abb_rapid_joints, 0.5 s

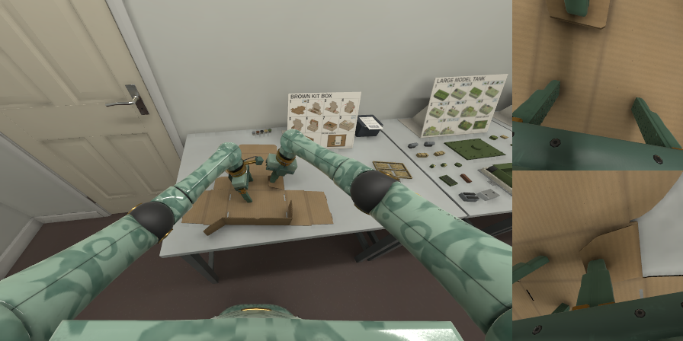R joints 67 6 -68 40 96 -86 53, 583 -70 833, -1 26 -97, -1 -97 -26, 0. L joints 51 2 -43 53 75 -96 -32, 543 28 817, -1 -31 -95, -100 2 0, 95. Torso joints 366. Base. Head 0 49. Camera 132 0 1400, 66 0 -75, 0 -100 0
T_ROB_R: MoveAbsJ [66.6,6.0,-68.0,39.6,96.4,-85.6,52.9], vmax, fine, tool0;
T_ROB_R: g_MoveTo 0.0;
T_ROB_L: MoveAbsJ [51.4,1.8,-43.3,53.2,75.3,-96.2,-31.6], vmax, fine, tool0;
T_ROB_L: g_MoveTo 95.0;
Set_torso [365.9];
Set_base [0.0,0.0,0.0];
Set_head [0.1,48.7];

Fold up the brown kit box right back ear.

T_ROB_R: MoveAbsJ [63.1,17.3,-72.4,63.9,96.1,-85.9,66.5], vmax, fine, tool0;
T_ROB_R: g_MoveTo 0.2;
T_ROB_L: MoveAbsJ [50.7,1.6,-43.9,51.6,73.6,-93.8,-33.4], vmax, fine, tool0;
T_ROB_L: g_MoveTo 96.0;
Set_torso [364.5];
